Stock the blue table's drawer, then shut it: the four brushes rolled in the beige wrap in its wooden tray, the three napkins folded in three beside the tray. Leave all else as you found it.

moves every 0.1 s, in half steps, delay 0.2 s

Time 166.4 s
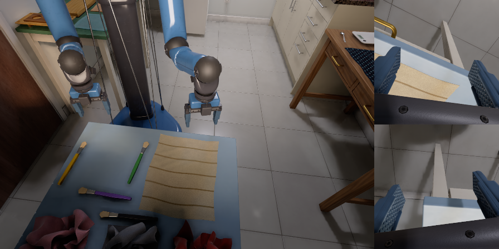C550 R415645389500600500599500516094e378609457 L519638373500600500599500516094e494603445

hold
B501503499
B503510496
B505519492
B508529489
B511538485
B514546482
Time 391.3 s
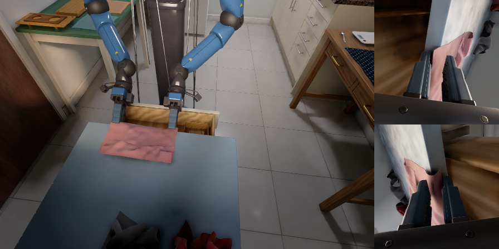C550 R438648378491550414505586550014e406582490 L492647372490550414495413450020e551583471

L500500500500500500495
R500500500500500500497
L500500500500500500497
R498504502500500500497
L500500498500500500497
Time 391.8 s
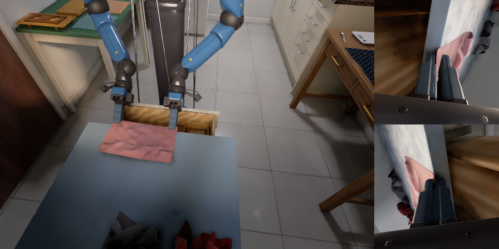C550 R438647378491550414505587549003e406582490 L492647372490550414495413450002e551583471

hold
R498506502502500500504 L500500500
L500500500500500500504
R498500504506500499500 L500492502502500500500
R499488506510500499500 L500480504506500499500
R499474508512500499500 L501470508510500499500
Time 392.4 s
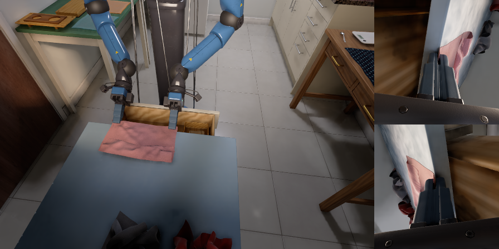C550 R438647378491549413505587549002e406582490 L492647372490550414495413450002e551583471

R499464508512500499500 L501464510510498499500
R499456510514500500500 L501456510512498497500
R500448514518500500500 L502448514518500496500
R502442518522500498500 L502440518522500498500
R502436520524500497500 L502434520524500497500
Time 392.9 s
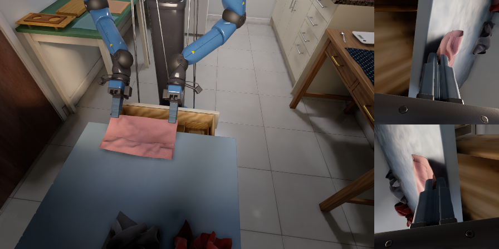C550 R437636381492561421506579561002e404581495 L492636375492560421493420440002e554582474

R502432520524500497500 L502434520524500497500
R502432520524500497500 L502434520524500497500
R502432520524500497500 L502430520524500497500
R502430518522500498500 L502428518522500498500
R502428518520500498500 L502428518518500498500
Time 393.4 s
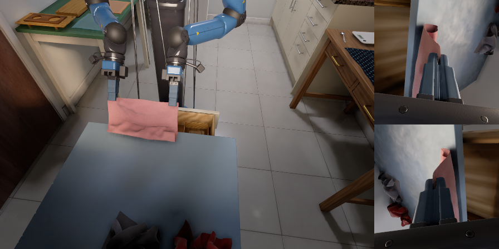C550 R438618387494577437508563577002e406581495 L493617381493577436492436424002e552582475

R502426518518502500500 L502428518518498498500
R500432516518502500500 L502432516518498498500
R502442514518502498500 L502442514518498498500
R499464510514502498500 L503464510514498496500
R499494506 L501492506508500497500
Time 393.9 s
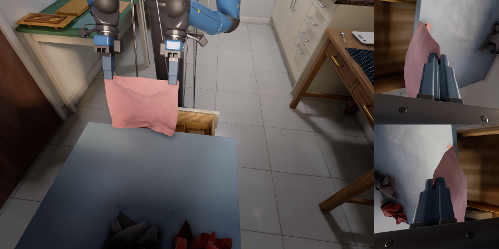C550 R439599392496587451509549587002e412585485 L493598386495587450491450414002e544586467

R500516502 L500516502
R500532502 L500532502
R500538502500500500500 L500538502
R500540502 L500540502
R500530500 L500532500
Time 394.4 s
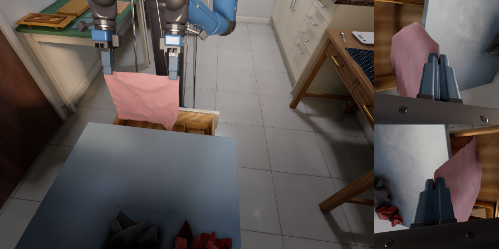C550 R439602393495589454509546588002e412585486 L494601387496588453490453412002e544585468

R500514498
hold
hold
R500498502
hold
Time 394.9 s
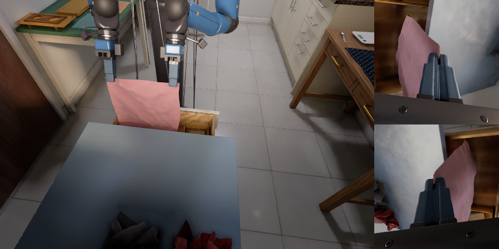C550 R439608393496589454509546588002e411584488 L494606387496588453490453412002e546585469

hold
hold
hold
hold
hold
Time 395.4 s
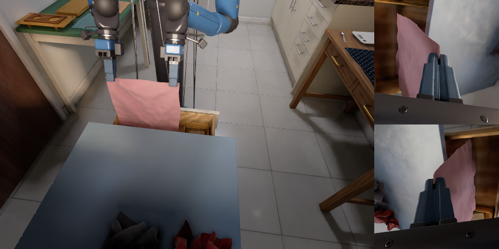C550 R439607393495589454509546588002e411584488 L494606387496588453490453412002e546585469

hold
hold
hold
hold
hold
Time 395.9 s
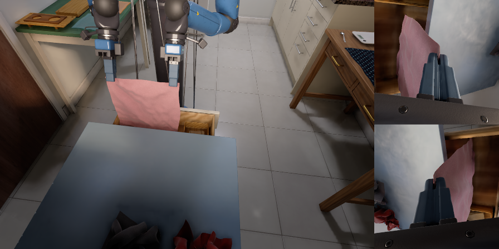C550 R439607393495589454509546588002e411584488 L494606387496588453490453412002e546585469

hold
hold
hold
hold
hold
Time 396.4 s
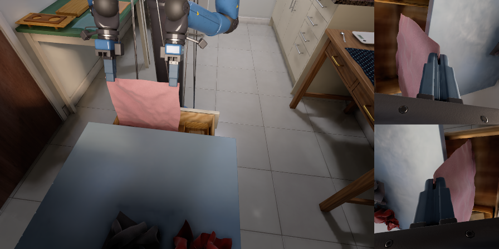C550 R439607393495589454509546588002e411584488 L494606387496588453490453412002e546585469

hold
hold
hold
hold
hold
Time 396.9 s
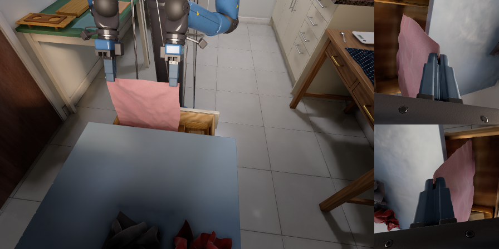C550 R439607393495589454509546588002e411584488 L494606387496588453490453412002e546585469

R498508484 L500510486
R496514468 L499520470
R496516462498500500500 L496522462500498502500
R498518462 L496520462
R496518460498500500500 L498520462498500500500
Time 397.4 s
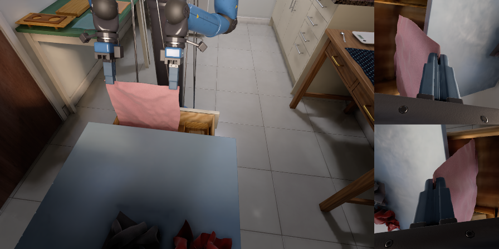C550 R438609389495589454509546588002e414585485 L493609383495588453491453412002e542586468

R496518460496500502500 L496518462
R496518460 L496518462496500500500
R496518460496500500500 L495518458
R496518460 L495518458498500500500
R496518460496500500500 L495518458496500500500
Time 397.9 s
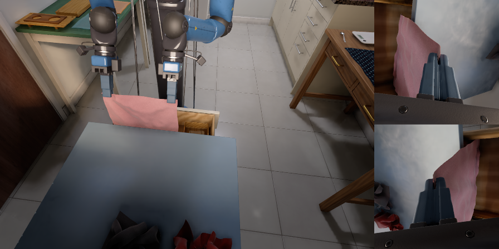C550 R437615378495588452509548587002e417587478 L492615372495587452491451413002e537587463

R495518458494500501500 L495520458494500501500
R495518456494500501500 L495520458492500501500
R497518456492500501500 L495518458492500501500
R497520456492500501500 L495518456492500501500
R495520456492500501500 L497520456492500501500
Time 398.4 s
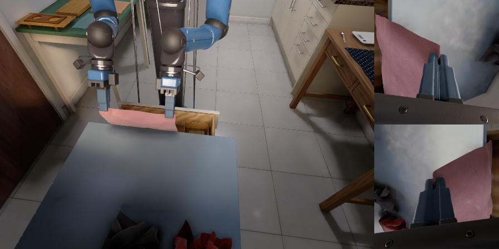C550 R436620366494585448509552585002e420588471 L491621360495585447492447416002e533588458

R493520456492500501500 L495520456492500501500
R495520458490500501500 L495520456492500501500
R496520460490500501500 L495520458490500501500
R495520458490500501500 L496520460488500501500
R496520460490500501500 L496520460488500501500
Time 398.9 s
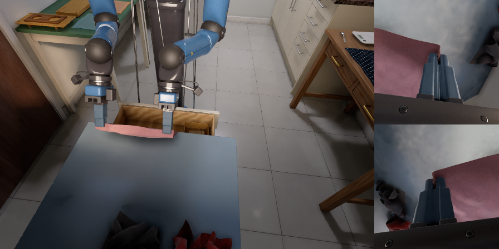C550 R435627353493580440508560580002e422588465 L489627347494580440492440420002e530588452

R496520460488500501500 L496518460490500501500
R496520460488500501500 L498520462490500501500
R496520464490500501500 L498522462490500501500
R496522464492500501500 L496522464492500501500
R496524466494500501500 L494522466492500501500
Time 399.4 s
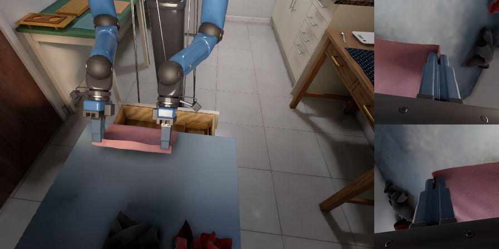C550 R434632343493574433507567574002e423588460 L489632337493574433493433426002e527588447

R496522468494500499500 L496522468494500501500
R498512482 L498514482496500500500
R499502494498500500500 L499502494
hold
hold
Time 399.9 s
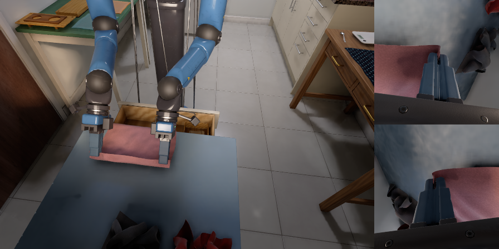C550 R433637335493571430508570571002e424588455 L488637329493571430493429430002e525588443

hold
hold
hold
hold
hold
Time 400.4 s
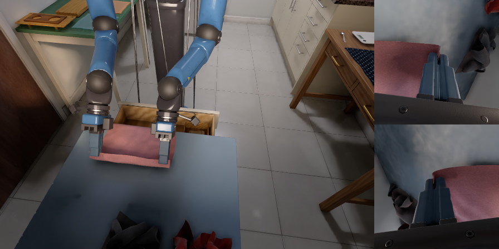C550 R433637335493571430507571570002e424588455 L488637329493571430493429430002e525588443

hold
hold
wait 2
R501502492 L499500492
R500504484498500500500 L498502484498500500500
R498504482 L498502480
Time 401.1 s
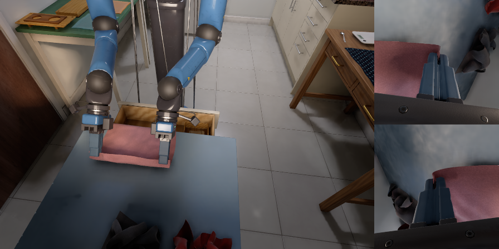C550 R433637335493571430507571570002e424588454 L488637329493571430493429430002e525588442

R498502484496500500500 L498502482498500500500
R499500490 L499500490
L500500498
hold
hold
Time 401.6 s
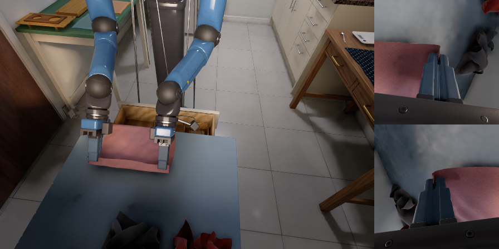C550 R433638331492569428507572569002e424587452 L487638325493570429493428431002e524587439

R500500500
hold
R500502502 L500502504498502500500
R501504512496500500500 L502504514494502501500
R503506524492500501500 L503506524492500501500
